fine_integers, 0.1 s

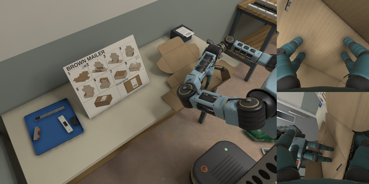R 523 -105 877, 4 99 -14, 42 -14 -90, 112, tips 19 -63 131, 19 66 130, -19 66 130, -19 -64 131. L 431 -25 817, 2 -1 -100, -58 82 -2, 81, tips 19 49 131, 19 -48 131, -19 -48 130, -19 50 131. Base. Camera -35 801 1720, 53 -38 -75, -60 -80 -2
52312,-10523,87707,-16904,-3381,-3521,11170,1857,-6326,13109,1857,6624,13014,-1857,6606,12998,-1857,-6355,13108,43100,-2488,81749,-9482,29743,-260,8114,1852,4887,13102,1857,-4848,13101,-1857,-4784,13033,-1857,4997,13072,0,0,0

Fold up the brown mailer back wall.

51256,-9901,88827,-16766,-4203,-3862,11170,1857,-8726,11809,1857,8724,11814,-1857,8806,11798,-1857,-8755,11808,43050,-2465,81043,-9398,29968,-4,8135,1875,4854,13032,1857,-4892,13157,-1857,-4984,13233,-1857,4874,13113,13,-4,2
